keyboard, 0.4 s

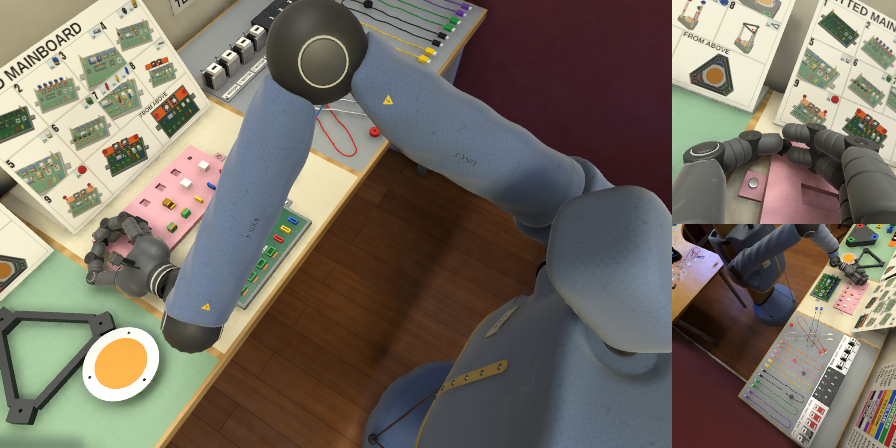R -426 848 472, -80 24 54, 47 -31 83, 1, tips 0 -13 159, 15 7 158, -15 14 161. Base. Camera 1618, 2 85 52, 100 -3 0

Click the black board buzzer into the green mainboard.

> z11 thumb 0 -7 1 index 0 7 0 middle 0 7 1
